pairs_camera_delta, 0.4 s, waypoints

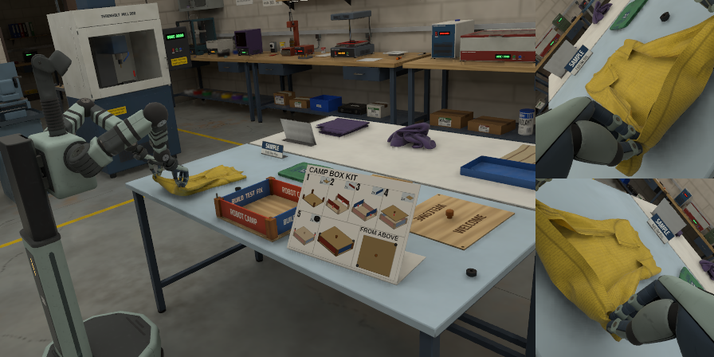R -394 25 2187, 2 92 40, 60 -33 73, 0, tips 13 32 105, 17 41 105, 5 40 106, -11 38 103. L -531 -13 2339, 14 96 25, -87 24 -43, 0, tips 12 -32 105, 20 -40 105, 2 -41 106, -10 -38 102. Base. Camera 1613, -10 -93 -34

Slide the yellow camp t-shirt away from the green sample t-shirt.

R: position x=-4 y=+34 z=+5 rotation rx=+0.0 ry=-0.2 rz=+0.4 thumb thumb_x=+3 thumb_y=+24 thumb_z=-10 index index_x=-1 index_y=-13 index_z=-6 middle middle_x=-1 middle_y=-7 middle_z=-4 ring ring_x=+0 ring_y=+1 ring_z=+0 | L: position x=-5 y=+33 z=+5 rotation rx=+0.3 ry=+0.7 rz=-0.2 thumb thumb_x=+4 thumb_y=-25 thumb_z=-11 index index_x=-4 index_y=+14 index_z=-7 middle middle_x=+2 middle_y=+7 middle_z=-4 ring ring_x=+0 ring_y=+0 ring_z=+0 | base forward=+1 left=+0 turn_left=+0.0
